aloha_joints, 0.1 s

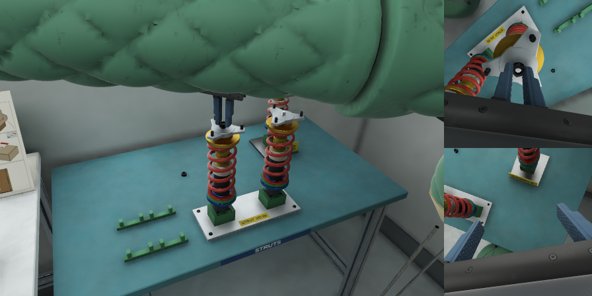R joints 102 46 -114 132 -121 55 59, 635 -66 384, 39 31 -87, 61 -79 0, 110. L joints 106 75 -119 132 84 -77 -166, 543 371 349, -1 0 -100, 68 73 -1, 16. Torso joints 819. Camera -136 605 744, 79 -27 -55, -31 -95 2
[1.847, 1.309, -2.079, 2.310, 1.460, -1.343, -2.899, 0.15, 1.772, 0.796, -1.982, 2.303, -2.115, 0.958, 1.038, 1.00, 0.819]

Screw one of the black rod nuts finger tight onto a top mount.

[1.846, 1.309, -2.080, 2.310, 1.461, -1.342, -2.890, 0.27, 1.772, 0.796, -1.982, 2.303, -2.114, 0.958, 1.038, 1.00, 0.819]
